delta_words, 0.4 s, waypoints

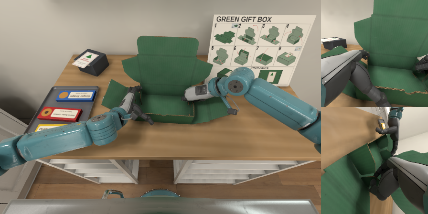R 130 472 376, 1 90 43, -100 0 3, 0, tips 18 36 106, 19 51 107, 6 44 63. L -52 456 336, 68 67 31, 33 10 -94, 96, tips 16 36 107, 22 -130 107, 4 -131 108. Base. Head 0 54. Camera 510, 0 81 58, 100 0 0

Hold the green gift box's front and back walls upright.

R right 2 down 9 tipnear 1t503519488i504481486m500500500 L down 10 away 3 tipaway 4 tipleft 1t499499500i500500500m500500500 E503499
